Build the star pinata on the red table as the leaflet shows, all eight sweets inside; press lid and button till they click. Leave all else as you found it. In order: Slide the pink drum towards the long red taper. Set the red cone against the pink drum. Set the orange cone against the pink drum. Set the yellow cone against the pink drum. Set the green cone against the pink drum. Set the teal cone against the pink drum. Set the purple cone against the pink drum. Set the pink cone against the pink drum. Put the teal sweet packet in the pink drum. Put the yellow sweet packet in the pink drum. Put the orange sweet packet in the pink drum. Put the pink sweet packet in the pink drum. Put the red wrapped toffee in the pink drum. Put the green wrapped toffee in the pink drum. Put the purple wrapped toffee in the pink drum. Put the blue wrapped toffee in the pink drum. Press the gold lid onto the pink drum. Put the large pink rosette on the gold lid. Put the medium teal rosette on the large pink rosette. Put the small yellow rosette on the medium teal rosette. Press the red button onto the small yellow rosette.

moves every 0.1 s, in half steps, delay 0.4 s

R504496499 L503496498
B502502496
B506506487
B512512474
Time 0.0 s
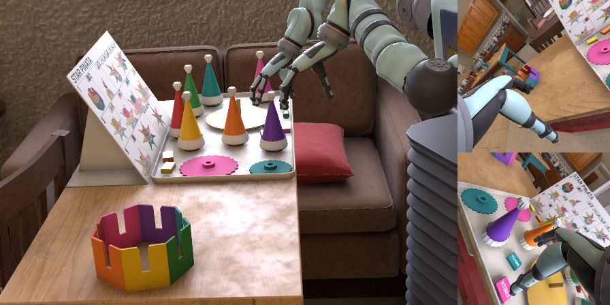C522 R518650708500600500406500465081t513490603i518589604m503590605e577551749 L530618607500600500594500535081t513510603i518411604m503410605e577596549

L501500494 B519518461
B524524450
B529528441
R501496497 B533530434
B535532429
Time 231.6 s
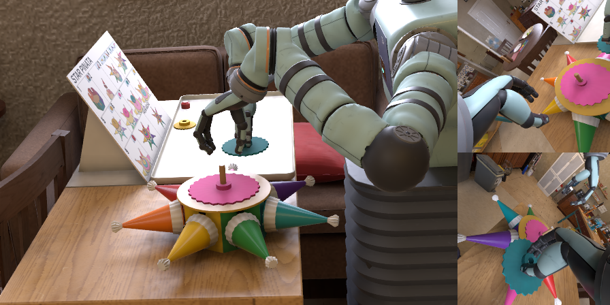C522 R498640616500600501479501402021t513521604i518553605m504556605e519621708 L489621558500600500595500469037t513485605i518436605m503436605e550602493

R471486420498504504500
R481506445
R492522471
R496516491498500501500
R500504500
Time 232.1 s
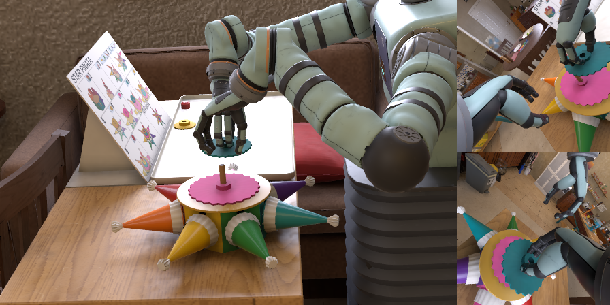C522 R489631592501600501477501403021t513521605i518553605m503556605e510611684 L489621558500600500595500469037t513485605i518436605m503436605e550602493

R502498503498500501500
hold
R501498502
R503502501498500501500
R506508501497500502500
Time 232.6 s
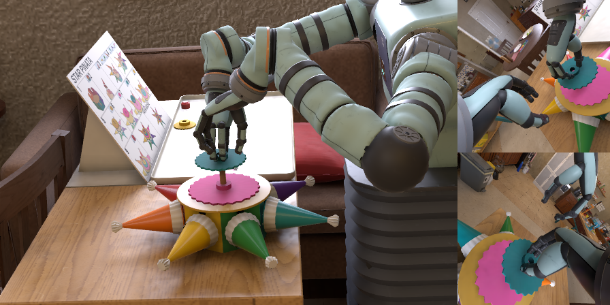C522 R487635586500600501476501403021t513521605i518553605m503556605e510611676 L489621558500600500595500469037t513485605i518436605m503436605e550602493

R504510502
R504510502
R504514502
R501516502
R501518502t500511497i500494498
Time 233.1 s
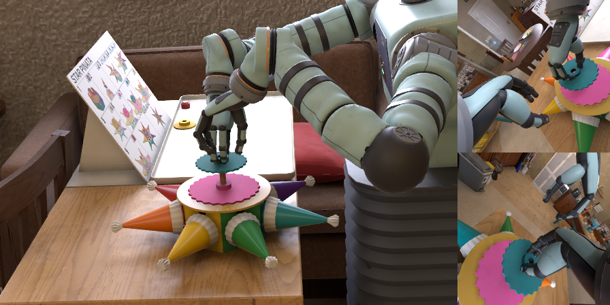C522 R487636586499600499476499403021t513521605i518553605m503556605e510613676 L489621558500600500595500469037t513485605i518436605m503436605e550602493

R502522503
R502524503
R503522501
R503516501
R501508502
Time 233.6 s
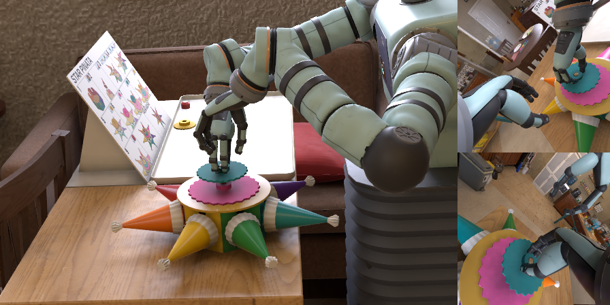C522 R487641586499600499476499403021t513521604i518553605m503556605e511616677 L489621558500600500595500469037t513485605i518436605m503436605e550602493

R502502503
hold
Rt500509498i499496498
hold
Rt500507499i500497499m500497499
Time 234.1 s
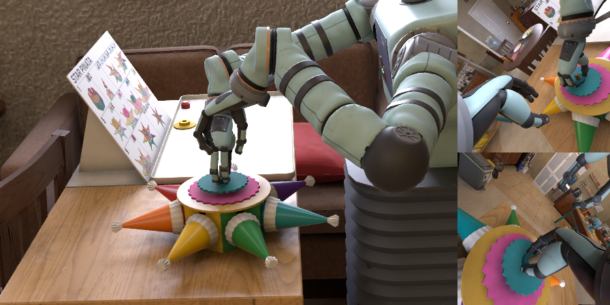C522 R487647586499600499476499403021t513521604i518553605m503556605e513619677 L489621558500600500595500469037t513485605i518436605m503436605e550602493

R503496501t500502500i500499500m500499500
Rt500499500i500500501m500501500
Rt500499500i500501500m500501500
Rt500498500i500502500m500502500
Rt500498500i500503500m500503500
R502490503t500495500i500507500m500506500e502502496
R502462503t500490500i500513500m500510500e495486493
R500434507i500513500m500510500
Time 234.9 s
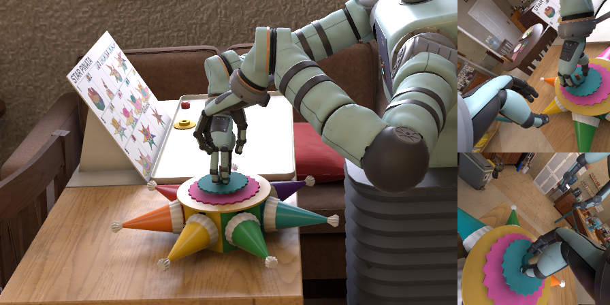C522 R487647586499600499476499403024t512519605i518554605m503557605e513619677 L489621558500600500595500469037t513485605i518436605m503436605e550602493

R493438536
R486458568
R479482592500504500500m501501500
R476502606499508498500
R479510610501512497500
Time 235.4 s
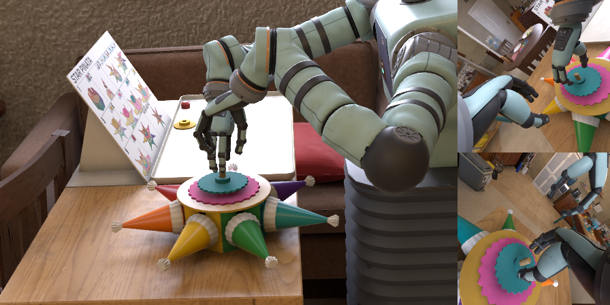C522 R487637587499600499477499403046t512510605i518568605m503568605e511616677 L489621558500600500595500469037t513485605i518436605m503436605e550602493

R479514607502514499500
R477516608502514499500e530518579
R480516609502514499500e535518575
R480518609502516499500e538514573
R480518609502516499500
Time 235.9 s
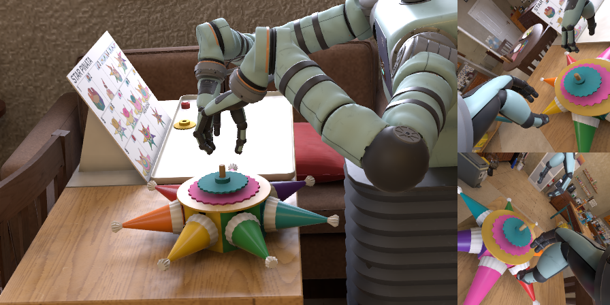C522 R481636613499600498470498405049t512508605i518570605m504570605e513615698 L489621558500600500595500469037t513485605i518436605m503436605e550603493

R480516609502516499500
R480516609502518499500
R482516607500518500500
R482516607501518502500
R482516607503516501500e544504543
